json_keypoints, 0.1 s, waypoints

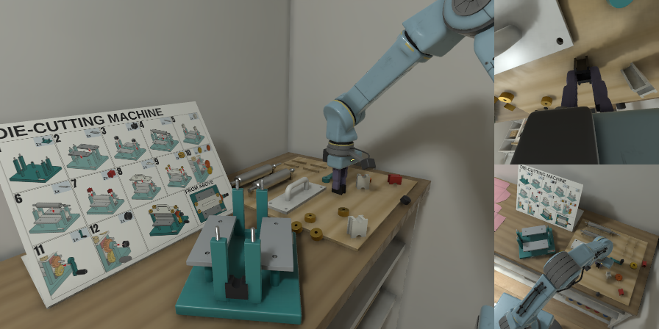R 517 -223 36, 1 0 -100, -16 -99 0, 19. Base. Camera 227 464 336, 64 -70 -32, -75 -66 -3
{"arm": {"points": [516.3, -223.2, 155.8, 520.3, -203.9, 35.8, 514.3, -242.0, 35.7]}, "base": [0.0, 0.0, 0.000]}

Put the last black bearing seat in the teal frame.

{"arm": {"points": [517.8, -215.7, 172.8, 520.3, -199.2, 52.8, 515.4, -231.7, 52.7]}, "base": [0.3, -0.4, 0.001]}
